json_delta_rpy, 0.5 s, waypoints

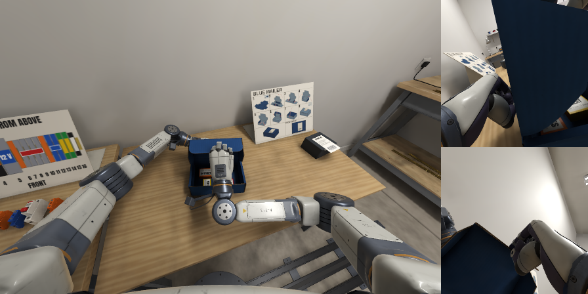R 517 12 221, 96 -1 -29, 29 8 95, 0, tips 21 44 81, 17 50 125, 6 44 75, -10 40 66, -22 39 60. L 609 44 61, -26 -48 -84, -18 88 -44, 0, tips 21 -44 80, 17 -47 124, 6 -44 74, -10 -40 66, -22 -39 60. Base. Head 0 45. Camera 131 -1 616, 71 0 -71, 0 -100 0

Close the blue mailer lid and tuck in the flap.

{"right": {"position": {"x": 24.0, "y": 1.6, "z": 15.5}, "rotation": {"roll": -2.3, "pitch": 10.6, "yaw": -0.8}, "thumb": {"thumb_x": 0.0, "thumb_y": 0.1, "thumb_z": 0.0}, "index": {"index_x": 0.9, "index_y": -6.4, "index_z": -2.0}, "middle": {"middle_x": -0.1, "middle_y": -0.5, "middle_z": -0.6}, "ring": {"ring_x": 0.0, "ring_y": 0.0, "ring_z": -0.1}, "little": {"little_x": 0.4, "little_y": 0.0, "little_z": 0.5}}, "left": {"position": {"x": 0.1, "y": 0.4, "z": -0.4}, "thumb": {"thumb_x": -0.4, "thumb_y": -0.1, "thumb_z": -0.5}, "index": {"index_x": -0.8, "index_y": -2.4, "index_z": 1.2}, "middle": {"middle_x": 0.2, "middle_y": 0.0, "middle_z": 0.0}, "ring": {"ring_x": 0.2, "ring_y": 0.3, "ring_z": 0.5}, "little": {"little_x": -0.5, "little_y": 0.6, "little_z": 0.4}}, "base": {"forward": 0.0, "left": 0.1, "turn_left": 0.0}}
